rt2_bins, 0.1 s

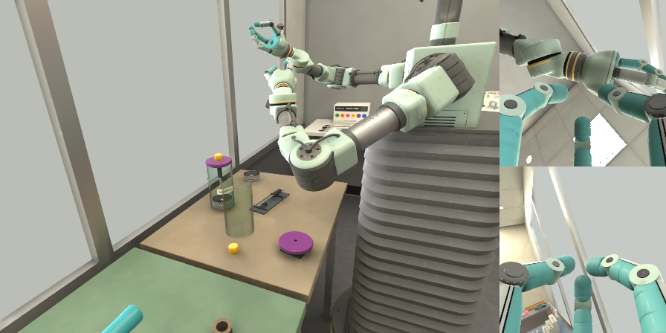R 615 8 653, 51 71 49, 73 -5 -68, 13, tips 0 -18 144, 11 6 144, -11 6 144. L 502 21 512, 30 -86 41, 94 35 5, 36, tips 0 26 147, 22 -13 147, -22 -13 147. Base. Camera 164 1010 520, 42 -84 -34, -90 -43 -5

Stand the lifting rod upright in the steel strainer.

0 141 124 114 128 136 117 212 128 128 128 128 128 128 128 128 128 138 126 118 122 153 129 191 128 128 128 128 128 128 128 128 128 128 128 128
